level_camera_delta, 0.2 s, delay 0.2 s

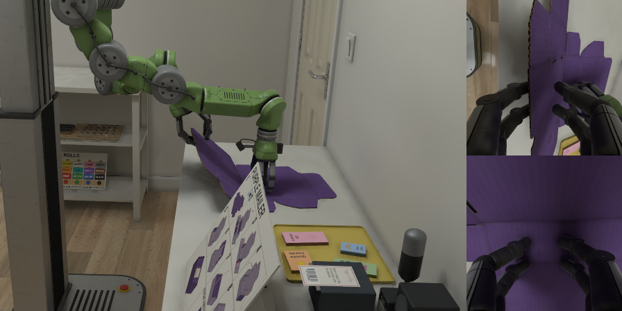R 121 668 1574, -4 100 -1, -16 0 99, 34, tips 19 -25 147, 18 25 147, -18 31 149, -18 -30 149. L -77 544 1635, 43 90 7, 89 -44 14, 26, tips 18 21 147, 18 -21 146, -18 -21 147, -18 20 147. Base. Camera 689, 2 34 94, 100 -5 0

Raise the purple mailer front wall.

R493511499499500504496t500501500i500498500m500497500r500502500 L483526497501500497499i500500500m500500500r500500500 B500500500
